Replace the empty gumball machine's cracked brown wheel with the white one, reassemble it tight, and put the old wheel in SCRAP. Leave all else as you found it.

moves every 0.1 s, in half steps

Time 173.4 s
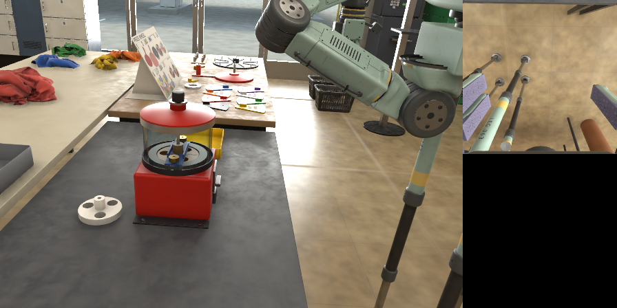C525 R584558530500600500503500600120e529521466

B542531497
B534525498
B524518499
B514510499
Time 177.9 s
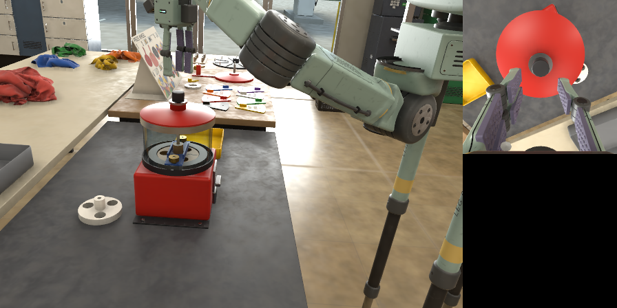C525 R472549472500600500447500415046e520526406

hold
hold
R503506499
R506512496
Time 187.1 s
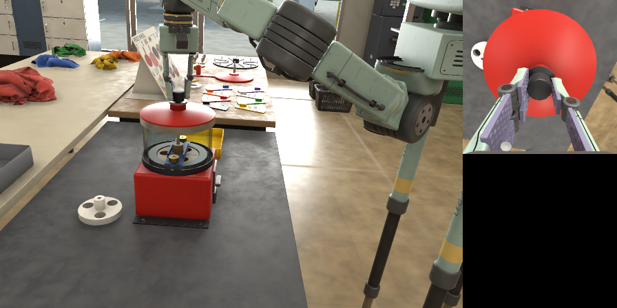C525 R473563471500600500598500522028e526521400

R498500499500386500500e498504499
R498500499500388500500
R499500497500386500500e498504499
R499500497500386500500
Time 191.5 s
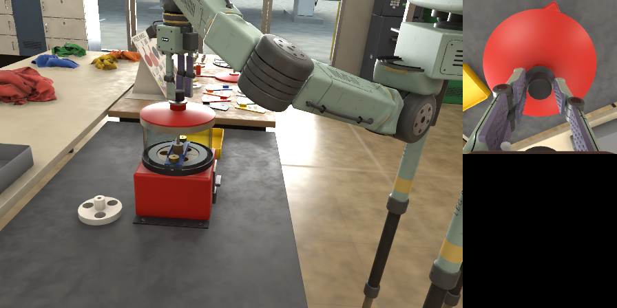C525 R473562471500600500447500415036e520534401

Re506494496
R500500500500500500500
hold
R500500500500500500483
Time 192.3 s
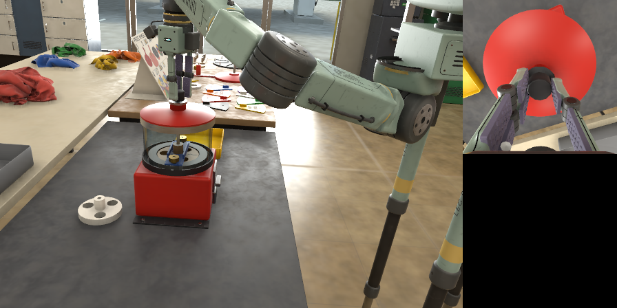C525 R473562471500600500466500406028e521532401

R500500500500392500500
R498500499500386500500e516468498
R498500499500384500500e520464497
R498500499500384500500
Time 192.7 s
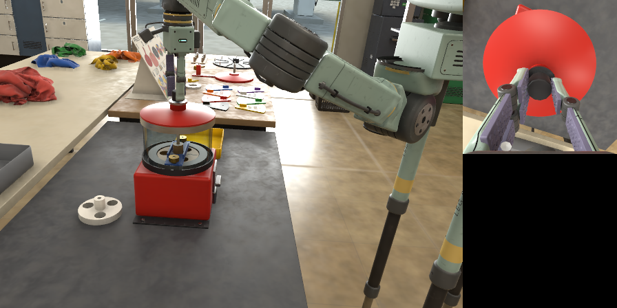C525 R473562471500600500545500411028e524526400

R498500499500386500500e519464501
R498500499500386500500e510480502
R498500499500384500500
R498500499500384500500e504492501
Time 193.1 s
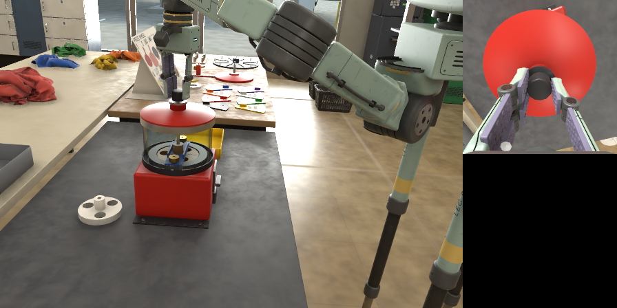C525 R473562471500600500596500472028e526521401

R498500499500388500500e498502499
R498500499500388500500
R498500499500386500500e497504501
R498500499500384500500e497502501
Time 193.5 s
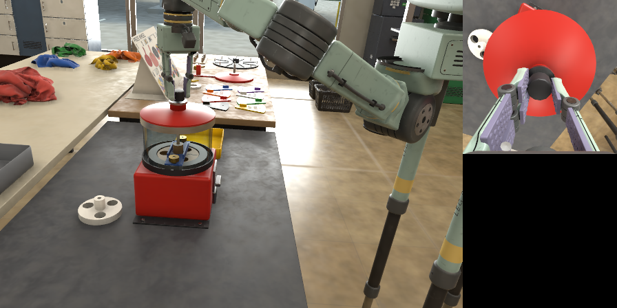C525 R473562471500600500586500550028e526521401

R498500499500386500500e496508500
R498500499500386500500
R498500499500386500500e499500502
R498500499500388500500
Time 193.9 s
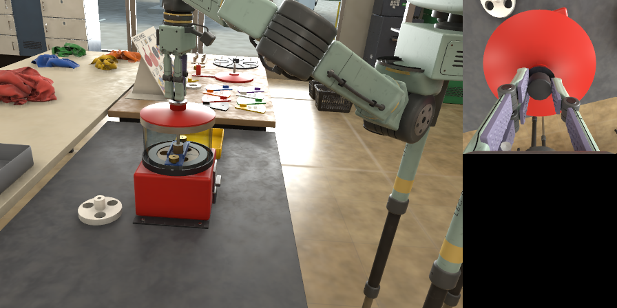C525 R473562471500600500523500597028e526521401

R499500497500384500500e496506500
R499500497500386500500
R499500497500388500500e496508500
R498500499500386500500
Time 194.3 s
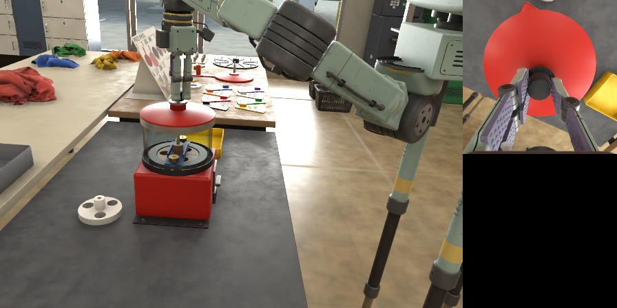C525 R473562471500600500444500583028e526521401

R500500500500386500500e498502499
R500500500500386500500
R500500500500386500500e504494500
R501500498500394500500e498506499
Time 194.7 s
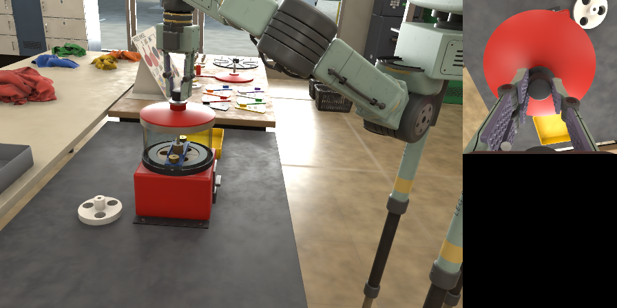C525 R473562471500600500404500527028e526520401

R500500500500432500500
R500500500500482500510
R500500500500542500508
R500500500500588500500
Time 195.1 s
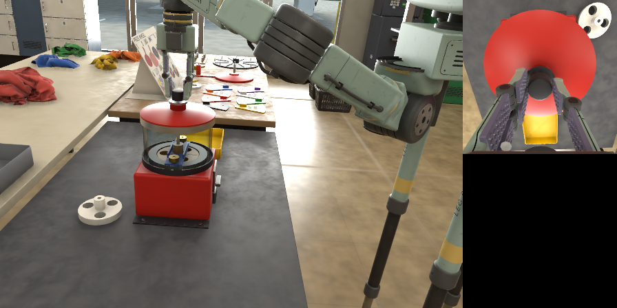C525 R473562471500600500402500518034e525522401

R500502500500608500500e484532498
R500502500500612500500
R500500500500612500500e487528501
R500500500500616500500e491520501
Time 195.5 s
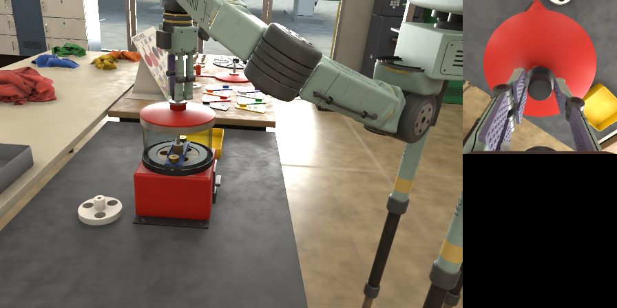C525 R473562471500600500437500577036e522529400

R500500500500614500500e499500502
R500500500500616500500
R500500500500614500500e500500500
R500500500500614500500e502494501
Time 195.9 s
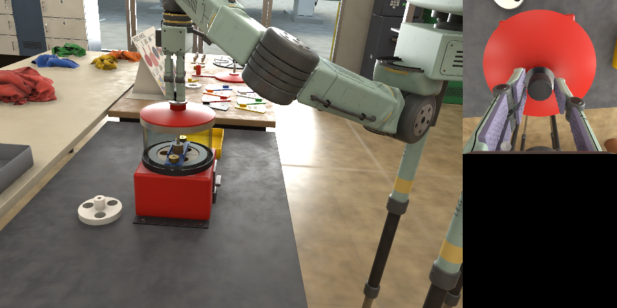C525 R473562471500600500523500597036e521531401

R500498500500614500500e502494501
R500500500500616500500e502496501
R498502499500616500500e497504501
R500500500499616502500e500500500
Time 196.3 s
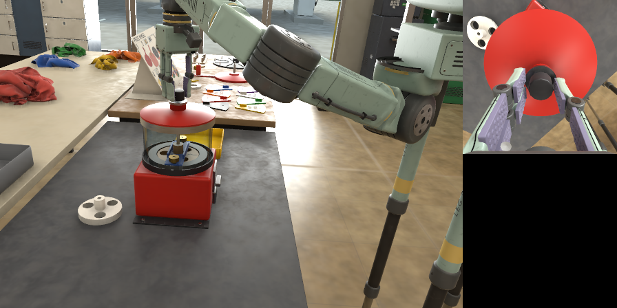C525 R473562471500600500587500550036e522530401

R499500502500612500500e500498500
R500500500500614500500e497504501
R500500500500614500500e500498500
R500500500500614500500e500500500
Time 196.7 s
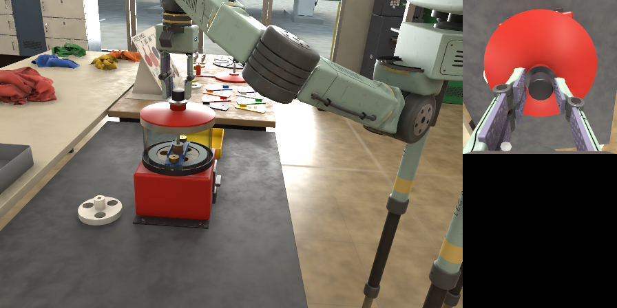C525 R473562471500600500598500481036e521530401

R501500498500614500500e503494499
R500500500500614500500e503498499
R500500500499614502500e498508499
R500500500500612500500e500500500
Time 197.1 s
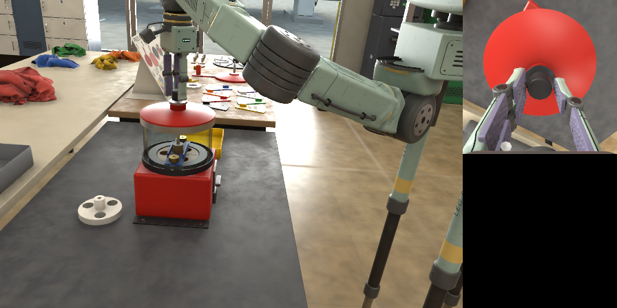C525 R473562471500600500544500410036e521530401

R500500500500614500500e500500500
R500500500500614500500e498504499
R500500500500612500500e503498497
R500500500500604500500e500500500
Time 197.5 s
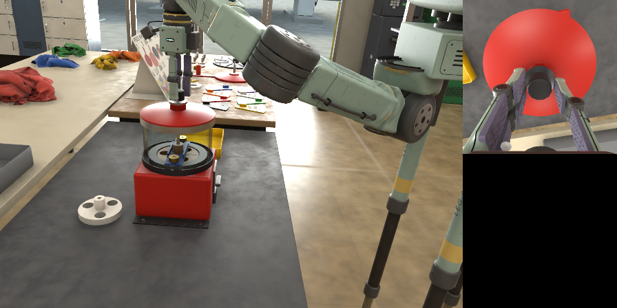C525 R473562471500600500465500406036e521530401

R500500500500566500500
R500500500500528500500
hold
hold
R500500500500498500483
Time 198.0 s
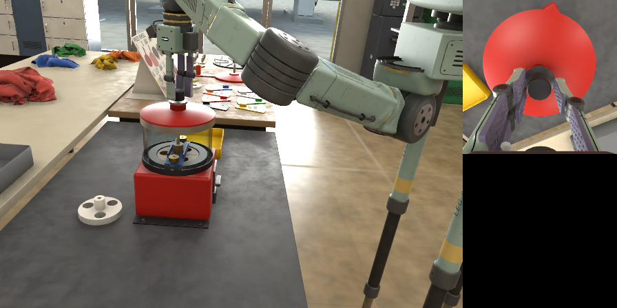C525 R473562471500600500447500415036e521531401

R500500500500490500500
R500500500500452500500e507486498
R500500500500412500500
R500500500500392500500e515468499
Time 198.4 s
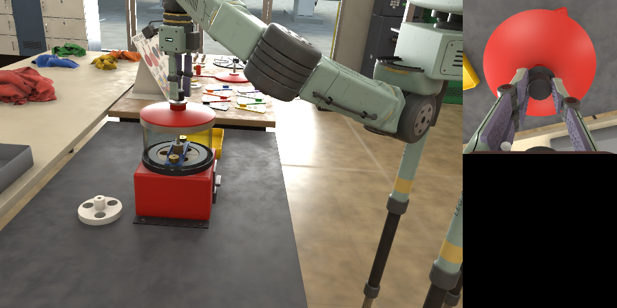C525 R473562471500600500476500403028e522529400

R500500500500388500500
R500500500500388500500e519464501
R500500500500384500500
R500500500500386500500e506486502
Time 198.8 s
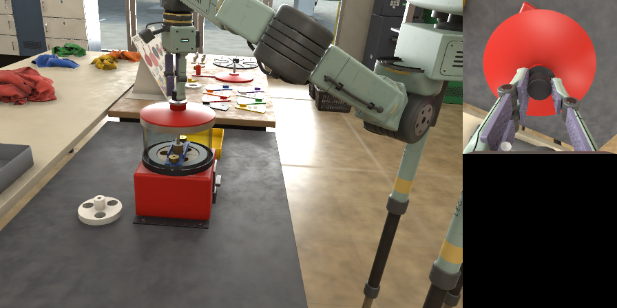C525 R473562471500600500545500411028e526522401

R498500499500388500500
R498500499500386500500e502496501
R498500499500386500500
R498500499500384500500e498502499
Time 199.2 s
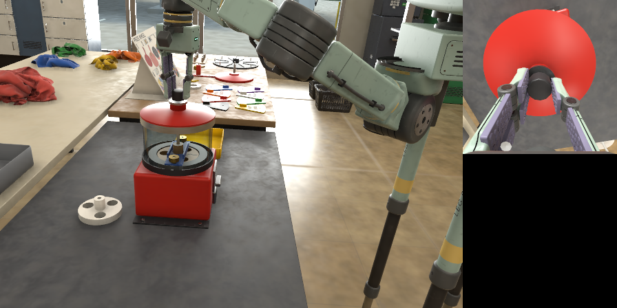C525 R473562471500600500598500482028e526521401

R498500499500386500500e498504499
R498500499500388500500e496506500
R498500499500388500500e498504499
R498500499500388500500
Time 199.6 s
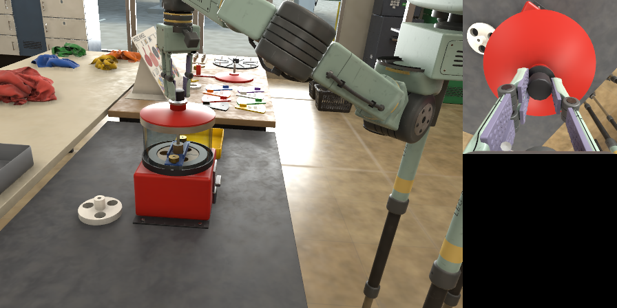C525 R473562471500600500581500558028e526521401

R498500499500384500500e503498499
R498500499500384500500e500500500
R498500499500386500500e499506497
R498500499500384500500
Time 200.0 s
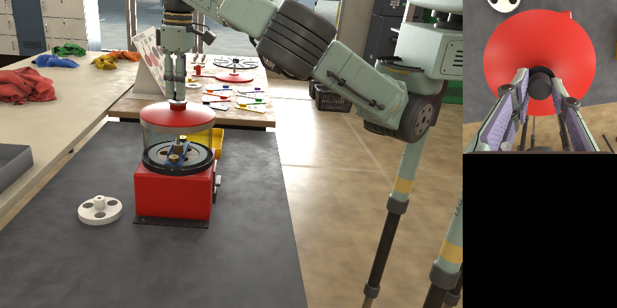C525 R473562471500600500512500599028e526521401

R498500499500388500500e498504499
R499500497500386500500
R499500497500384500500e498506499
R499500497500386500500
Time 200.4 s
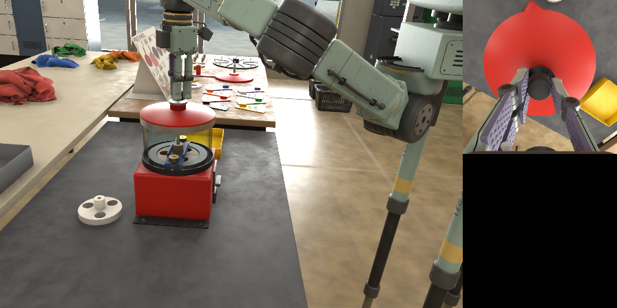C525 R473562471500600500445500583028e526521401

R500500500500386500500e496506499
R500500500500384500500
R500500500500394500500
R501500498500432500500
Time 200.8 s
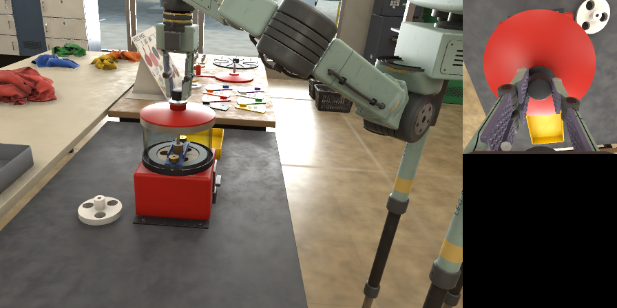C525 R473562471500600500400500508028e527519401

R501500498500482500510
R500500500500542500508
R500500500500588500500e486528497
R500500500500610500500
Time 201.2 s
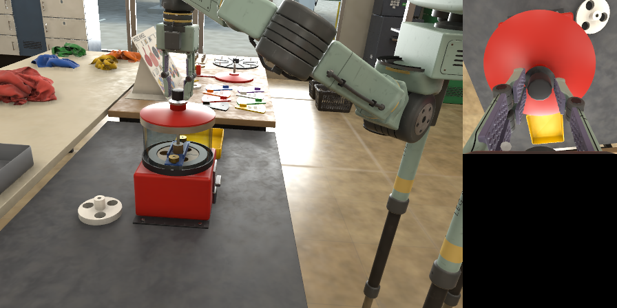C525 R473562471500600500404500527036e526522401

R500500500500614500500e483532500
R500500500500616500500
R500500500500614500500e484530502
R500500500500614500500
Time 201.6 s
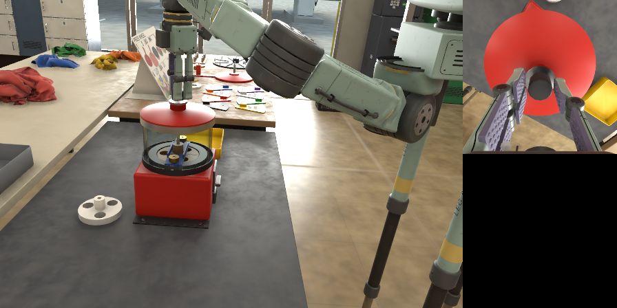C525 R473562471500600500454500589036e522529400

R500500500500614500500e497504501
R499502502500614500500e502496501
R500500500499614502500e499500502
R500500500500616500500e500500500
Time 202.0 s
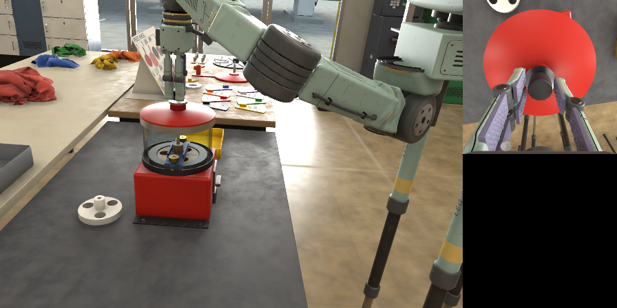C525 R473562471500600500523500597036e522530401

R500500500500614500500e497502501
R500500500500614500500e504492500
R500500500500614500500e502496501
R498500499499612502500e498504499
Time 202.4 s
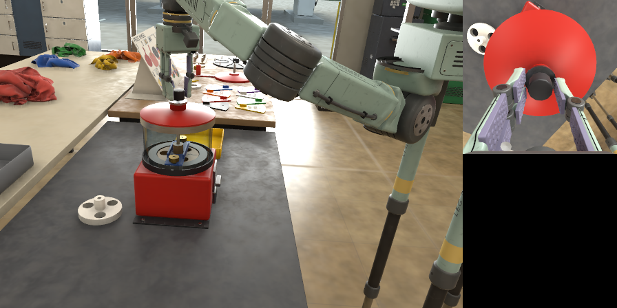C525 R473562471500600500591500540036e522529401

R500500500500614500500e500500500
R500500500500612500500e498506499
R500500500500612500500e500500500
R500500500500614500500e500498500
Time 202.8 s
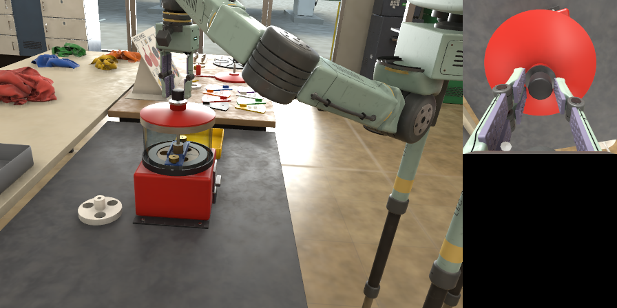C525 R473562471500600500592500461036e521530401

R501500498500614500500e500500500
R500500500500614500500e503496499
R500500500500614500500e500502500
R500500500499612502500e500500500
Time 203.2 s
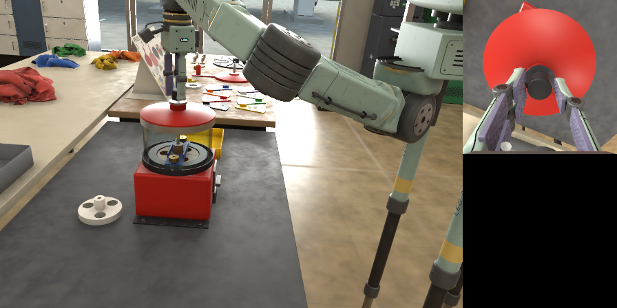C525 R473562471500600500536500407036e522530401

R500500500500616500500e501502498
R500500500500612500500e498506499
R500500500500608500500
R500500500500568500500
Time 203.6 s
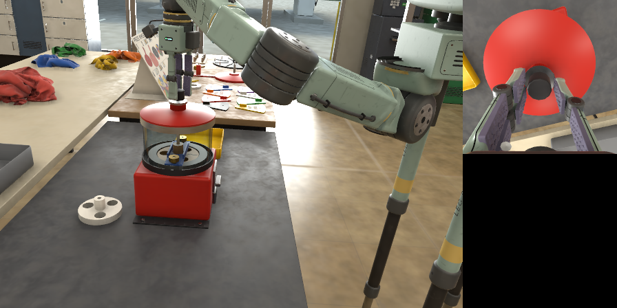C525 R473562471500600500457500410036e521532401

R500500500500528500500
R500500500
hold
R500500500500498500483
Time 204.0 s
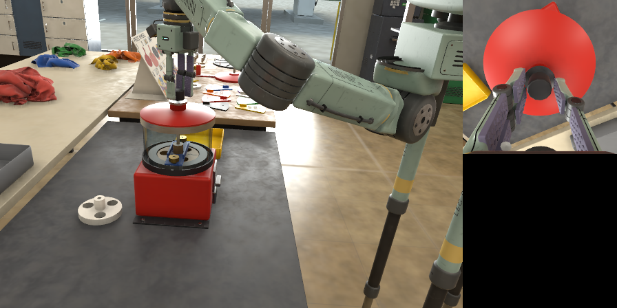C525 R473562471500600500447500415036e520533401

R500500500
R500500500500490500500
R500500500500454500500e507484498
R500500500500412500500e514472497
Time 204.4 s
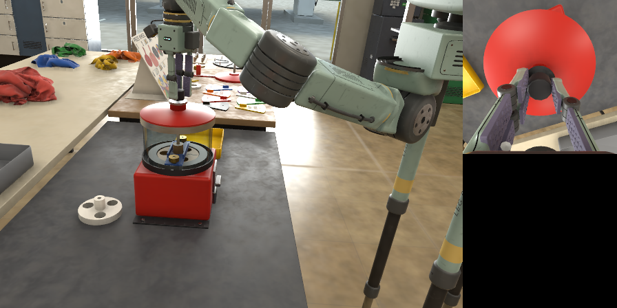C525 R473562471500600500466500406028e521532401

R500500500500390500500
R500500500500388500500e516470498
R500500500500388500500
R500500500500386500500e517464500
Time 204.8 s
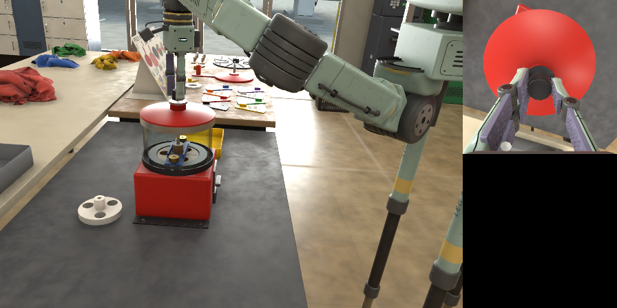C525 R473562471500600500545500411028e524526401

R500500500500386500500
R500500500500388500500
R500500500500386500500e506490500
R498500499500384500500e500502500
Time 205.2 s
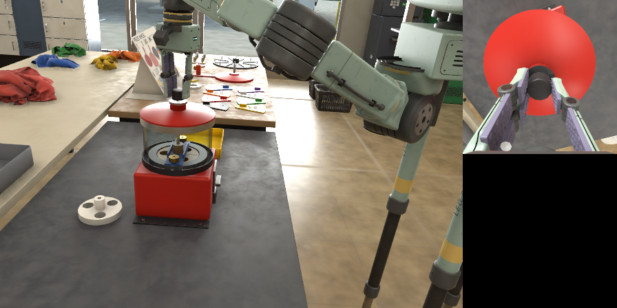C525 R473562471500600500592500462028e526521401

R498500499500386500500e498504499
R498500499500388500500
R498500499500388500500e500500500
R498500499500384500500
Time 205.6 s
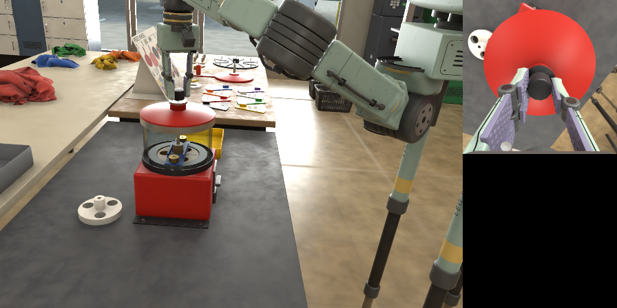C525 R473562471500600500587500550028e526521401

R498500499500384500500e498506499
R498500499500386500500
R498500499500386500500e496506499
R498500499500388500500
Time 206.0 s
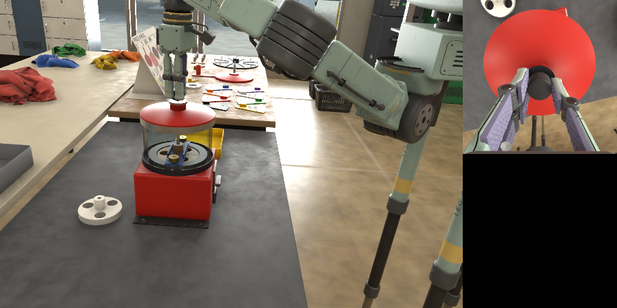C525 R473562471500600500522500598028e526521401

R498500499500384500500e498504499
R498500499500388500500
R498500499500388500500e498506499
R498500499500388500500
